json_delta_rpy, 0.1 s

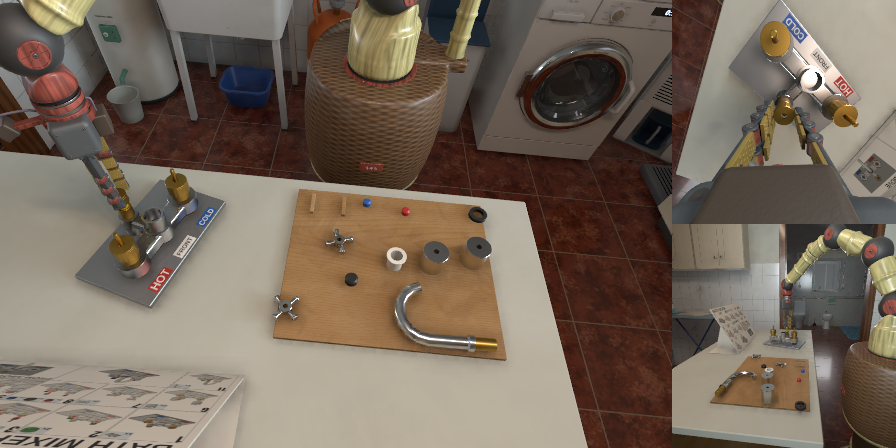R 492 -478 124, -1 1 -100, 88 48 0, 30. Camera 952 -96 686, -60 1 -80, -5 100 5

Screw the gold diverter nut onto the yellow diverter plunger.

{"arm": {"position": {"x": -0.2, "y": 0.1, "z": -2.6}, "grip": 0.15}}
